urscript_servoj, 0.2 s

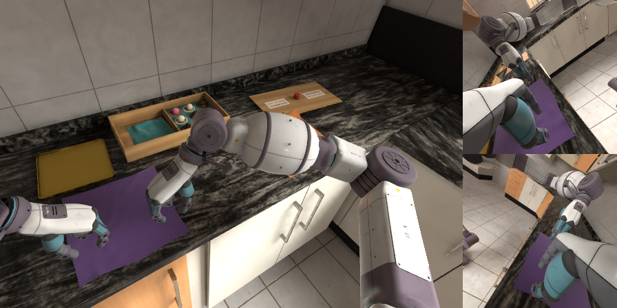R joints 121 52 -75 115 -67 70 147, 617 -89 67, 0 0 -100, -7 100 0, 21, tips 21 29 153, 22 87 155, 8 54 93. L joints 121 57 -75 118 109 -68 -27, 614 118 66, 2 1 -100, -7 100 0, 21, tips 21 -29 153, 22 -87 155, 9 -54 93. Torso joints 302. Base. Camera 226 -8 662, 61 -38 -70, -47 -88 7
servoj([2.1163, 0.9136, -1.3098, 2.0006, -1.1757, 1.2219, 2.5641]) # right
rq_move(210) # right
set_thumb([0.021, 0.029, 0.153]) # right
set_index([0.022, 0.087, 0.155]) # right
set_middle([0.008, 0.054, 0.093]) # right
servoj([2.1176, 0.9981, -1.3077, 2.0615, 1.9005, -1.1829, -0.4692]) # left
rq_move(210) # left
set_thumb([0.021, -0.029, 0.153]) # left
set_index([0.022, -0.087, 0.155]) # left
set_middle([0.009, -0.054, 0.093]) # left
set_torso([0.302])
set_base([0.000, 0.000, 0.0000])

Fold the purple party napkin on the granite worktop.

servoj([2.1047, 0.9341, -1.3111, 2.0342, -1.1785, 1.2116, 2.5731]) # right
rq_move(209) # right
set_thumb([0.021, 0.028, 0.153]) # right
servoj([2.1081, 1.0246, -1.3104, 2.1107, 1.8981, -1.1693, -0.4489]) # left
rq_move(209) # left
set_torso([0.303])
set_base([0.000, 0.000, 0.0002])
